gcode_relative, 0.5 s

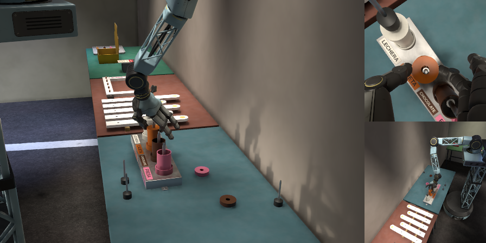R 560 295 914, 34 24 -91, 60 -80 1, 49, tips 0 -37 174, 30 96 176, 0 35 177, -30 94 176. Camera -91 -1154 1576, 44 81 -37, 88 -48 1

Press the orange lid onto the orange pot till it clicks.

G91 G1 X-0.1 Y0.4 Z13.5 A0.0 B0.0 C0.0 S50.3
M100 (thumb) 0.0 -27.2 7.6
M100 (middle) 0.0 41.2 15.6
